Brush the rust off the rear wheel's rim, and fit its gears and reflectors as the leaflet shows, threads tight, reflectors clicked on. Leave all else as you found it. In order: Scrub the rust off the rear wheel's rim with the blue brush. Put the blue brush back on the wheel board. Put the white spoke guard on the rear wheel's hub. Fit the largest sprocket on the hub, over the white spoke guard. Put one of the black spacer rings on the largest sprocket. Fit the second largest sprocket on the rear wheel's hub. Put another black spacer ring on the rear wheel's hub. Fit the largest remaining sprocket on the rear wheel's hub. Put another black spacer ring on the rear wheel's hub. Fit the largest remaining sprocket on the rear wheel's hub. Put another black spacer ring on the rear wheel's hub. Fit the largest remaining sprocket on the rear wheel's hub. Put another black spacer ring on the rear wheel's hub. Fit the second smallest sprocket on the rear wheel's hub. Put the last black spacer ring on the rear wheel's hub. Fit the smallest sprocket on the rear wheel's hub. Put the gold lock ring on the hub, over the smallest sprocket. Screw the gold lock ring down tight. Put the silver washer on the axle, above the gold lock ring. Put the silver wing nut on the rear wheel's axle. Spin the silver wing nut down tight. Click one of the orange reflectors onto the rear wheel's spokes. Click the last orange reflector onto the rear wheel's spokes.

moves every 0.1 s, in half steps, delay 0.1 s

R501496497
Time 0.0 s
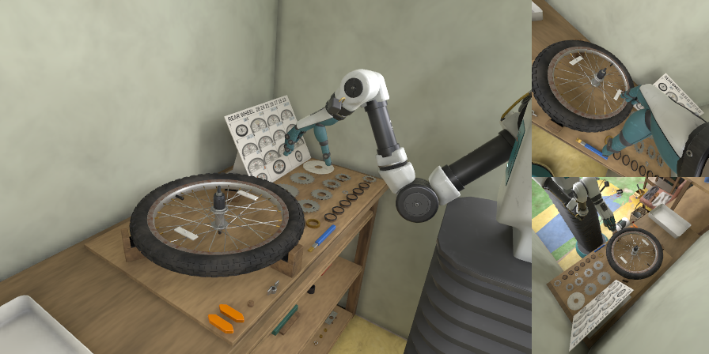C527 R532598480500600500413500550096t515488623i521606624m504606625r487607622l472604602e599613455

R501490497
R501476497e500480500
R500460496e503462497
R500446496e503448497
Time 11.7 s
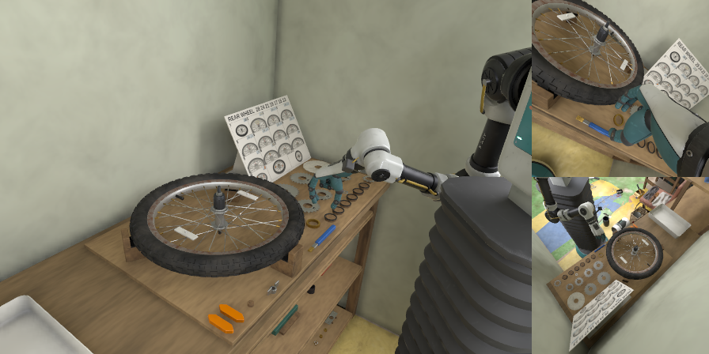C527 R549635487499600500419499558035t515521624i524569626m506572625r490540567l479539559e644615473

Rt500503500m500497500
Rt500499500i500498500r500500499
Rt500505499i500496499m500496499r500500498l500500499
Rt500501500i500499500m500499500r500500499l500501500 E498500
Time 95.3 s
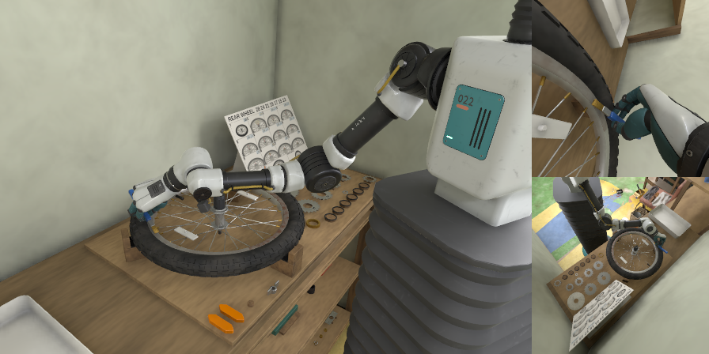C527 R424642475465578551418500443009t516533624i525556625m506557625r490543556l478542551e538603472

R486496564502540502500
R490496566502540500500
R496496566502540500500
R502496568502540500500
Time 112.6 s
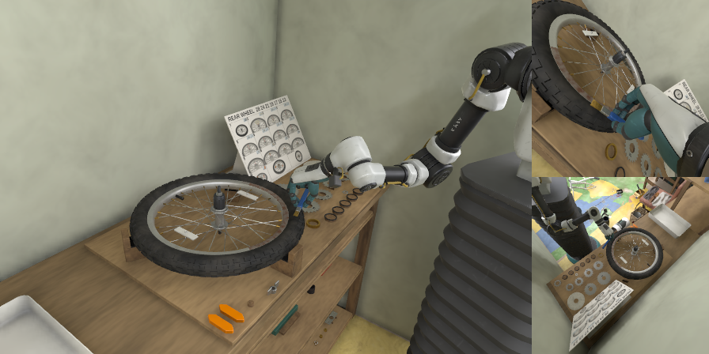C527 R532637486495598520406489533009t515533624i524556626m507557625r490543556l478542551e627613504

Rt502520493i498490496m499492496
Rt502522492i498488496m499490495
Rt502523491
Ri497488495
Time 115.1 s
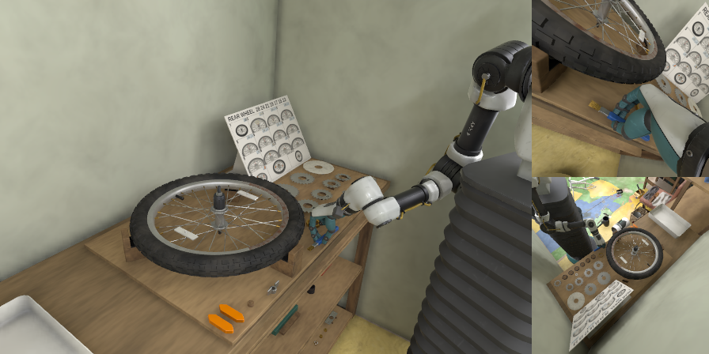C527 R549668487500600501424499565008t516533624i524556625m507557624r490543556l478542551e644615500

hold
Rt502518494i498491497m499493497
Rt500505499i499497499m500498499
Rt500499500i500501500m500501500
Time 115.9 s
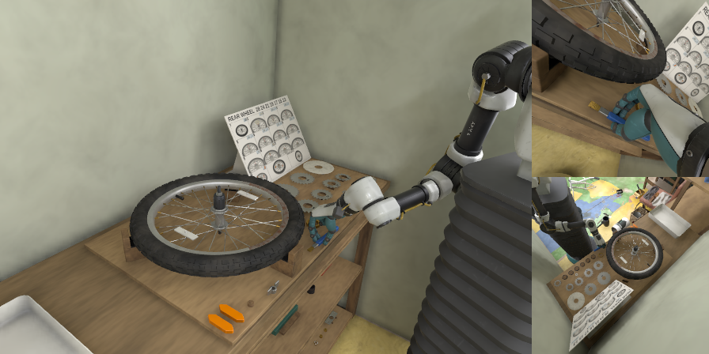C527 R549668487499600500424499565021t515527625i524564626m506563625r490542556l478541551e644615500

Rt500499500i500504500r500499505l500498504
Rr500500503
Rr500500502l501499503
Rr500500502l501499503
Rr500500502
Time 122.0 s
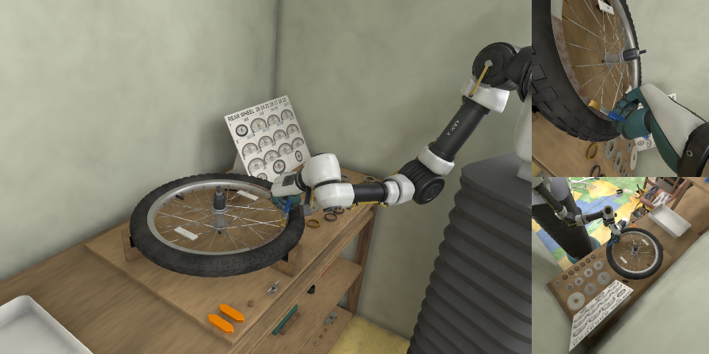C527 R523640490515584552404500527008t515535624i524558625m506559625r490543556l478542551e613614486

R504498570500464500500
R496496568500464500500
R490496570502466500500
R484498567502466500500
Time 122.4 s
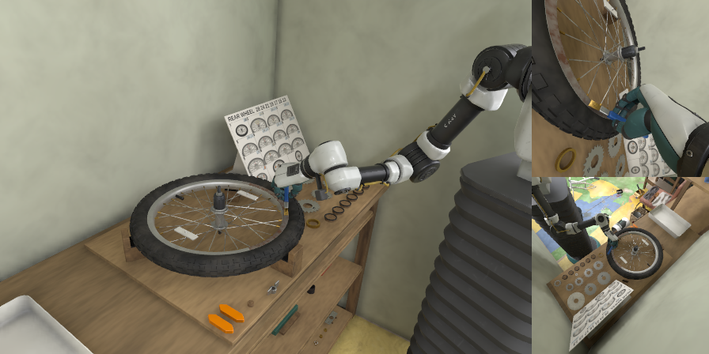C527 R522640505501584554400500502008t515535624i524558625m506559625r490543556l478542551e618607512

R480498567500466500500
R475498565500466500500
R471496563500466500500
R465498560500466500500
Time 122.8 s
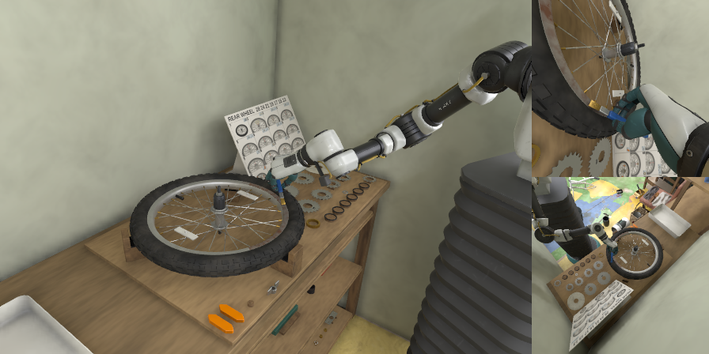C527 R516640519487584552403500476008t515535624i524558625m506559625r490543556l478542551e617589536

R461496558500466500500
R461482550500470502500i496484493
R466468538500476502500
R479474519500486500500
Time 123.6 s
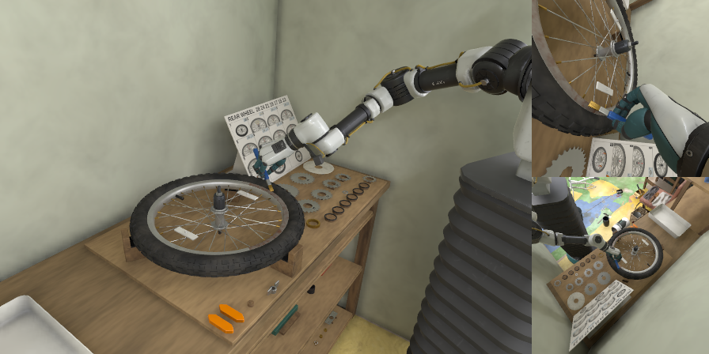C527 R507636530475585547411500454008t515535624i523558625m506559625r490543556l478542551e609565547

hold
R525498475502516500500
R547498448502532500500m500489495
R552496433500538502500
R544496432500538500500
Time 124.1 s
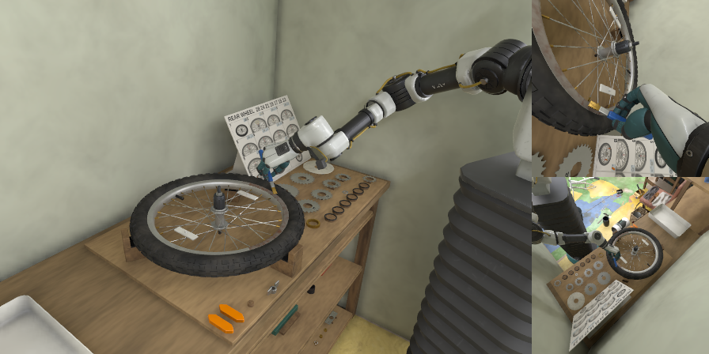C527 R513636524482584551405500467008t515535624i523558625m507559625r490543556l478542551e614577543

R538498432500538500500
R530498427502536500500
R524498425502536498500
R518498423500538498500
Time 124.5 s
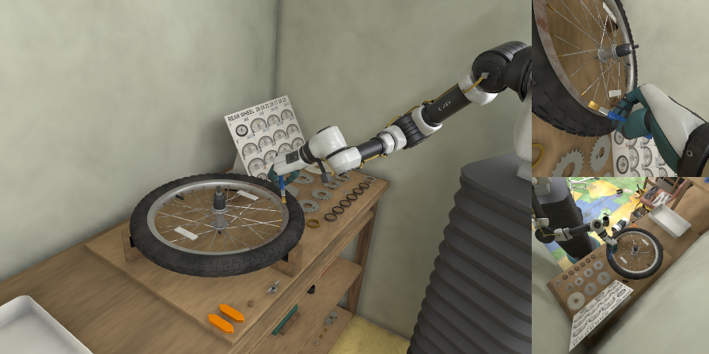C527 R521636510496584553400499494008t516535624i523558625m508559625r490543556l478542551e617603519

R512498423500538500500
R508498424502536500500
R502498424502536498500
R496498424500536498500
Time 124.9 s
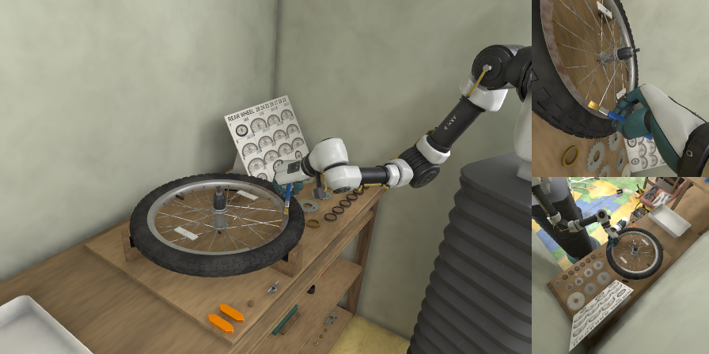C527 R524636494511584552402500521008t516535624i523558625m508559625r490543556l478542551e613613489

R490502423500538500500
R487508435502532500500
R497514476502510500500
R509518522500488500500
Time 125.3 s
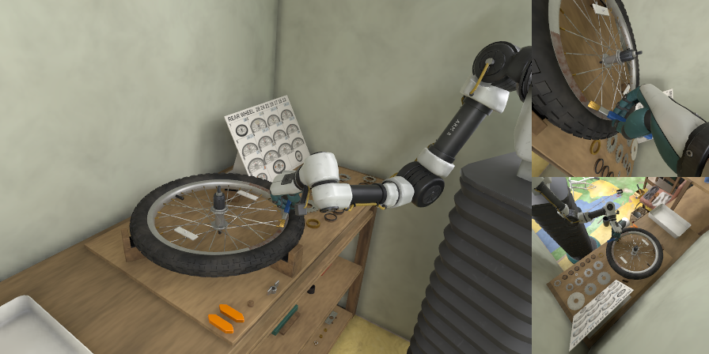C527 R522637480523584549410500543008t516535624i523558625m508559625r490543556l478542551e607612472

R515514557498474500500
R514502571500468502500
R508498573500464500500
R504498570500464500500
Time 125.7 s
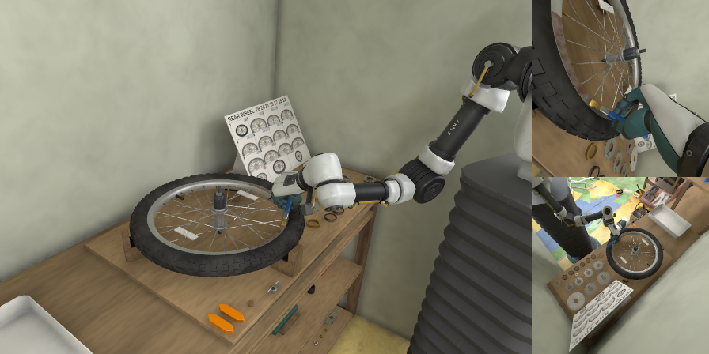C527 R524640492513584552403500526008t515535624i523558625m508559625r490543556l478542551e615614491

R496496568500464500500i498485494m498489495
R492496568502466500500
R486496567502466500500
R480498567500466500500
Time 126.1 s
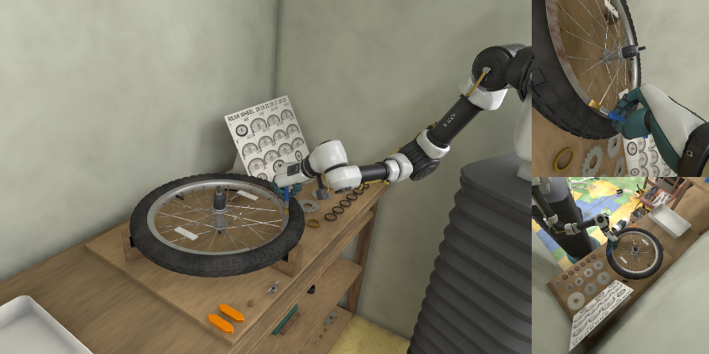C527 R522640507500584554400500500008t515535624i524558625m507559626r490543556l478542551e618605517

R475498565500466500500
R471498563500466500500
R465498560500466500500
R461494558500466502500
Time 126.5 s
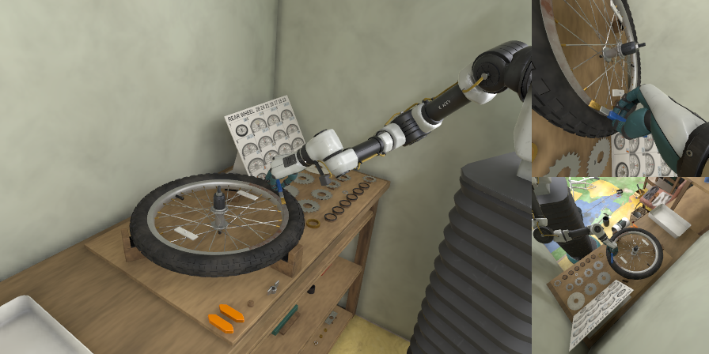C527 R516640520487584552403500475008t515535624i524558625m507559626r490543556l478542551e616585539

R461480550500470502500
R468470540500476500500
R479474521500486500500
R494488506500494500500
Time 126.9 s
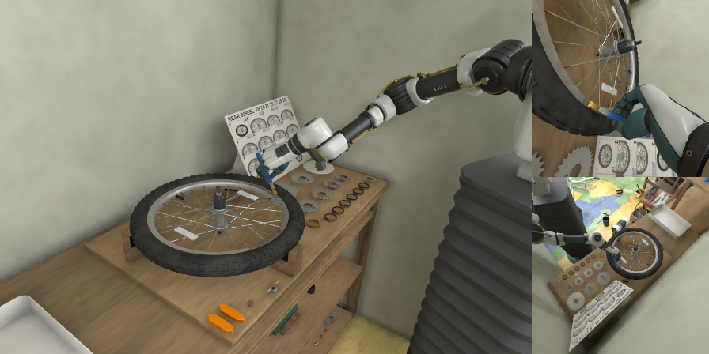C527 R508636530477584548410500456008t515535624i524558625m507559625r490543556l478542551e610566547

R500494498
hold
R504496494500502502500
R517498477500514502500
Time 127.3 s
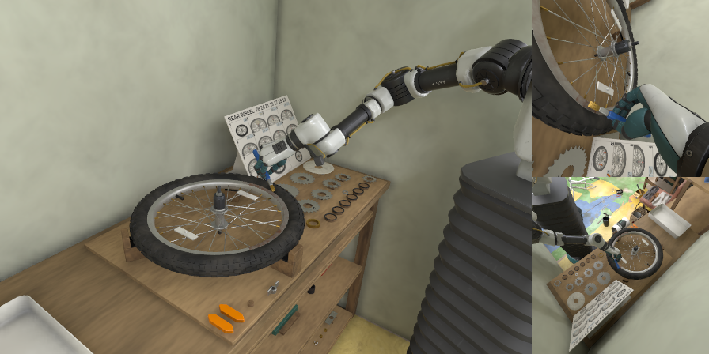C527 R507636530476584548411500455008t515535624i524558625m507559625r490543556l478542551e609565547

R532500458500526500500
R541498440500534500500
R542496434502536500500
R538496430502536500500
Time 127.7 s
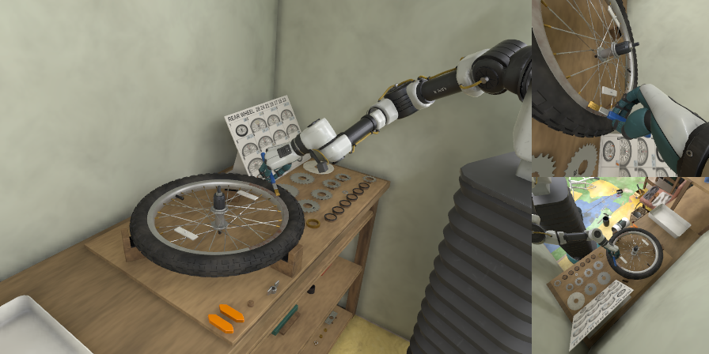C527 R514636521485584551404499473008t515535624i524558625m507559625r490543556l478542551e615585538

R532498430500536500500
R526498427500538498500
R520498427502536498500
R514498425502536500500
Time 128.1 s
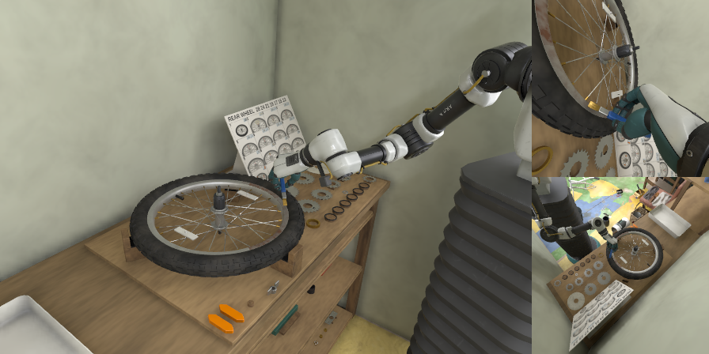C527 R521636507499585553400500499008t515535624i524558625m507559625r490543556l478542551e617607512

R508498424502538500500
R502498424500536500500
R498500424500536500500
R492502425500536500500
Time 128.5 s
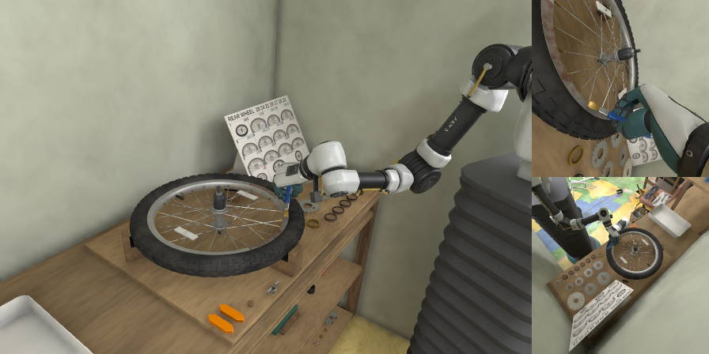C527 R523636491513585552403500526008t515535624i524558625m507559625r490543556l478542551e611614484

R489506435500532500500
R497514476502512498500
R507520522502488500500
R513512557500474500500
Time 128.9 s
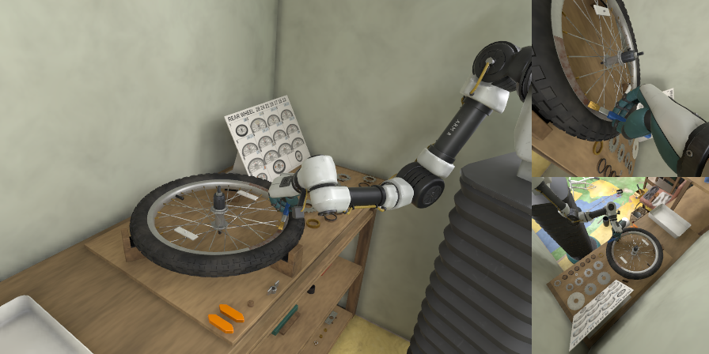C527 R522639482522584550408500540008t515535624i524558625m507559625r490543556l478542551e609613476

R512502569498468500500
R506498570500464500500
R502498568500464500500
R496496568500466500500
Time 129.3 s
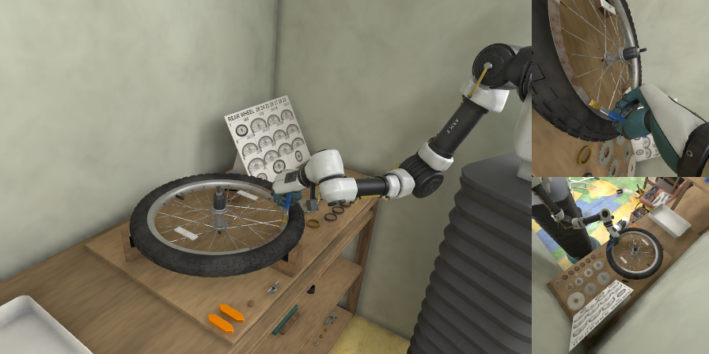C527 R523640496509584553402500517008t515535624i524558625m507559626r490543556l478542551e616612498

R490496568500466500500
R485498565500466500500
R478498567500464500500
R475498565500464502500
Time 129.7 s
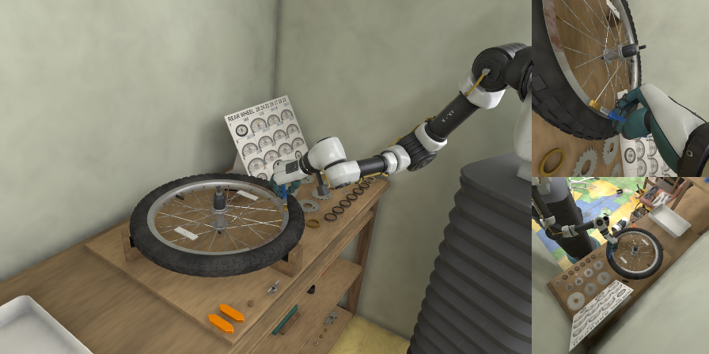C527 R520640511496584553400500492008t515535624i524558625m507559626r490543556l478542551e618599525

R469498562500466502500
R465498558500466500500t506526489m499488494
R461494556502466500500
R461480550502470500500
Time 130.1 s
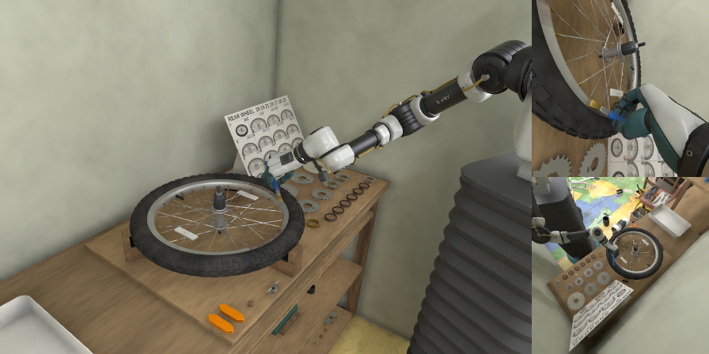C527 R512640524482585550406500467008t516535624i524558625m507559626r490543556l478542551e614580541

R464470538500476502500
R479476519500486502500
R494488506
Ri496484493
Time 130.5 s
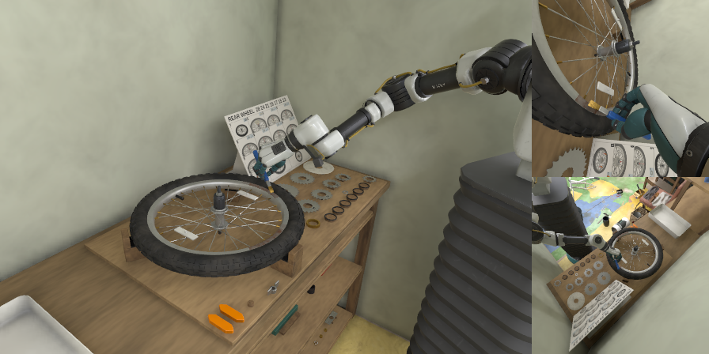C527 R506637531475584548412500453008t517535624i524558625m507559625r490543556l478542551e610568546

hold
hold
hold
R500484492500496498500
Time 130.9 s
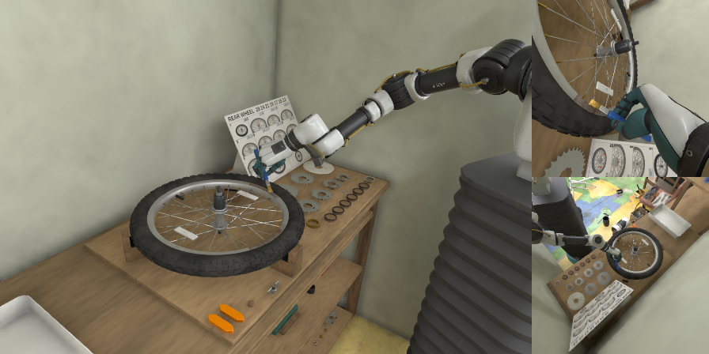C527 R506636531475584548411500454008t517535624i523558625m507558625r490543556l478542551e610568546

R499474484500488496500
R496480468502478494500t503527488m499490495
R492494456504470492500
R489500447502464492500
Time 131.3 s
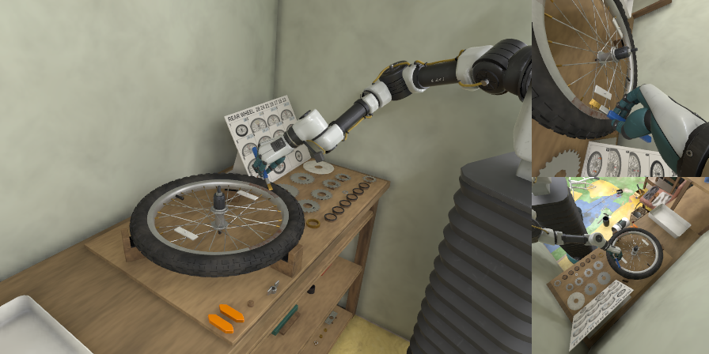C527 R505634526472585546417503444008t517535624i523558625m506558625r490543556l478542551e608565547

R487498445502462494500
R483494447502462494500
R483492447502464496500
R483488447502462496500
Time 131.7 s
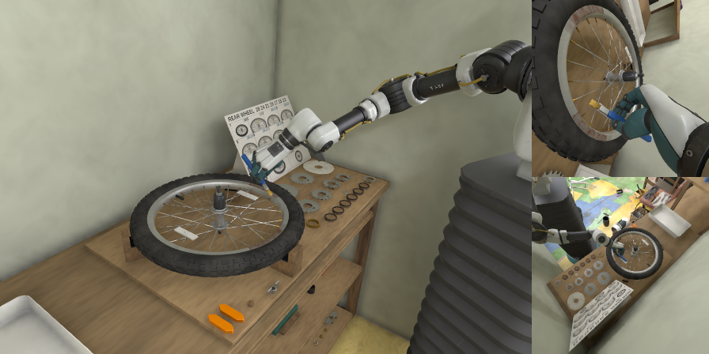C527 R501634515465585538436508424008t516535624i523558625m506558625r490543556l478542551e606574541

R483486447502462496500
R485484449500462496500
R487484451500462496500t502526488
R488482453500462498500
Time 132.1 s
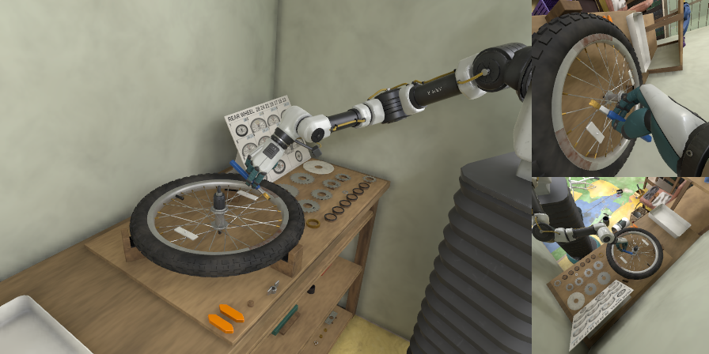C527 R497631504458586528459510409008t516535624i523558625m506558625r490543556l478542551e601579535

R492482456500462498500
R496482460500462498500
R500482460498462498500
R502482464498462498500
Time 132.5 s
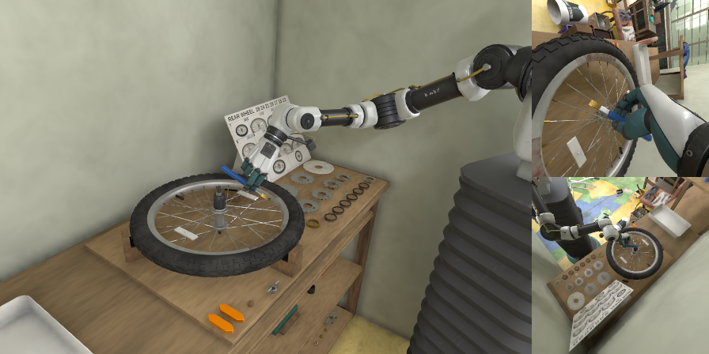C527 R495628494453587516486510402008t516535624i523558625m506558625r490543556l478542551e595581529

R504482466498462498500
R508482468496464500500
R510482470496464500500
R511484473496462500500
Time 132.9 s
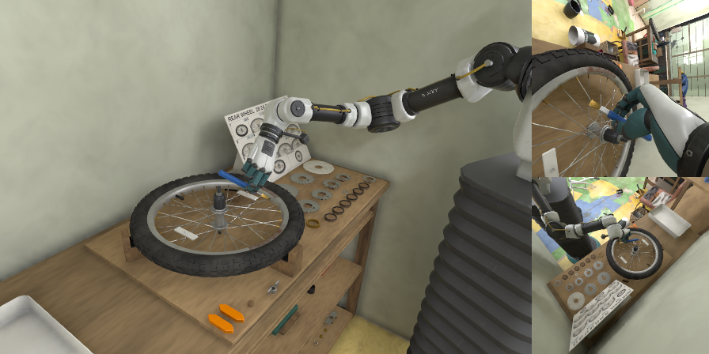C527 R496625487451587501513508401008t516535624i523558625m506558625r490543556l478542551e591581525

R513488473496462500500
R517490475496462500500
R519492477496462500500
R521494479496464500500
